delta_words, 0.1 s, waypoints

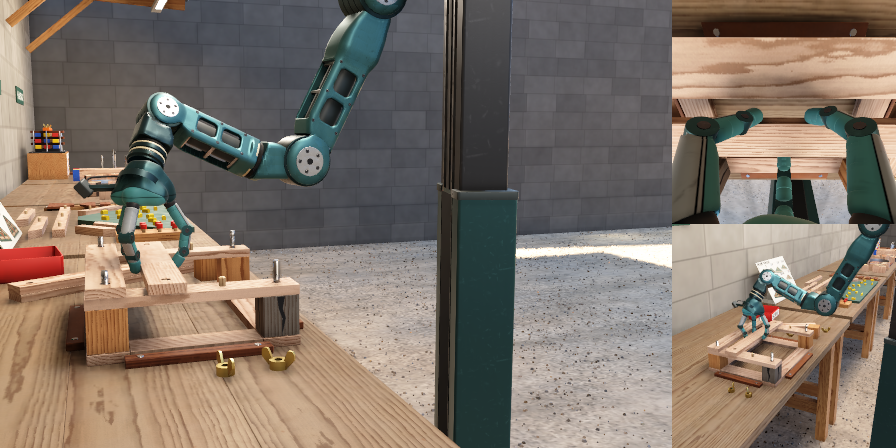R -306 202 1126, 0 100 0, 19 0 98, 62, tips 0 -37 151, 31 18 151, -39 23 152. Base. Camera 306, 0 13 99, 100 0 0

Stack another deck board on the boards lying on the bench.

R up 1 away 1 tipaway 0 close 16t500509498i489494498m518489495 B500500500
